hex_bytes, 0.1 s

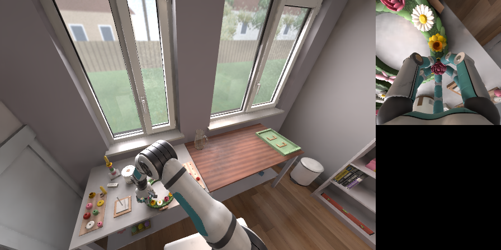R -279 906 416, 0 100 0, -99 0 -12, 27, tips 0 -20 147, 21 -7 146, 13 18 147, -13 18 146, -19 -6 146. Camera 964, 0 57 82, 100 0 0

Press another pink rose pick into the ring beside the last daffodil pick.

80280185E800800800ECE800800800800800800800800800800800800800800800
